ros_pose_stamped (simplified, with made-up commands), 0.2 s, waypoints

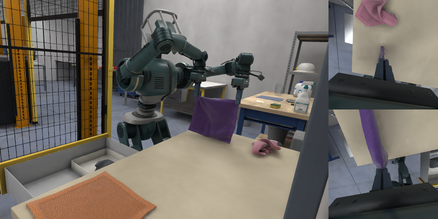R 279 95 389, 1 1 -100, 21 -98 -1, 3. L 509 145 390, -1 1 -100, 21 -98 -1, 3. Base. Camera 1024 -820 568, -72 65 -24, 66 75 8
right_pose: {position: {x: 0.2791, y: 0.0947, z: 0.3894}, orientation: {x: -0.994, y: -0.107, z: -0.003, w: 0.005}}
right_gripper: {position: 0.0031}
left_pose: {position: {x: 0.5085, y: 0.1451, z: 0.3900}, orientation: {x: -0.994, y: -0.105, z: 0.003, w: 0.003}}
left_gripper: {position: 0.0027}
base: {forward: 0.0000, left: 0.0000, turn_left: 0.000}

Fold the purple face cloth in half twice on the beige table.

right_pose: {position: {x: 0.2825, y: 0.0779, z: 0.3785}, orientation: {x: -0.994, y: -0.106, z: -0.003, w: 0.004}}
right_gripper: {position: 0.0000}
left_pose: {position: {x: 0.5121, y: 0.1287, z: 0.3781}, orientation: {x: -0.995, y: -0.105, z: 0.002, w: 0.003}}
left_gripper: {position: 0.0000}
base: {forward: 0.0002, left: -0.0001, turn_left: 0.000}
